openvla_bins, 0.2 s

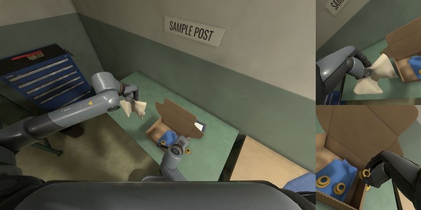R 141 252 697, 11 48 87, 64 -70 31, 19, tips 17 28 124, 25 66 125, 6 61 124, -13 57 121. L -130 -24 580, 0 61 79, -42 72 -56, 0, tips 12 -37 124, 24 -51 125, 6 -54 126, -13 -48 121. Base. Head 0 52. Camera 836, 0 -61 -79

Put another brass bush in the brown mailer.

114 112 142 129 128 127 10 128 128 128 128 128 128 128 128 128 128 128 128 128 128 128 128 128 128 0 128 128 128 128 128 128 128 128 128 128 128 128 128 128 128 128 128
